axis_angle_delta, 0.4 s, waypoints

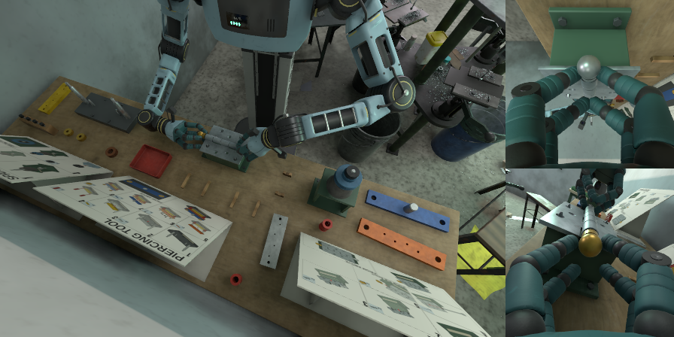R 369 -133 863, 13 99 0, 89 -12 43, 22, tips 18 -19 131, 19 19 131, -19 19 131, -19 -19 131. L 383 32 898, -9 -63 -77, 99 -13 0, 12, tips 19 13 130, 19 -15 131, -19 -6 128, -19 6 128. Base. Camera 732 183 1558, -39 -14 -91, -26 96 -4

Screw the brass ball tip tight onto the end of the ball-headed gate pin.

right position: 1.1 -0.1 1.7; rotation: -0.13 -0.99 0.00 62.9; gripper: 2.2; thumb: 0.0 0.1 0.0; index: 0.0 0.0 0.0; middle: 0.0 0.0 0.0; ring: 0.0 0.0 0.0
left position: 0.0 -0.1 -0.2; rotation: 0.78 -0.57 0.27 0.2; gripper: 0.1; thumb: 0.0 -1.3 -0.5; index: -0.1 2.0 -0.9; middle: 0.0 1.1 -0.6; ring: 0.0 -1.1 -0.6
base: 0.0 0.0 0.0
